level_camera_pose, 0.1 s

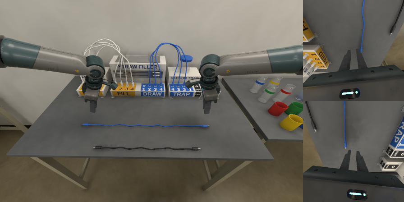R 288 470 433, 26 97 4, 11 -7 99, 22. L -308 469 442, -34 94 6, 9 9 -99, 22. Base. Camera 569, 0 69 73, 100 0 0
R572617358526597504511493599022 L423617361466594506509509401022 B500500500

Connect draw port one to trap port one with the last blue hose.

R572624350541591500503499600022 L412624352452587501500501400022
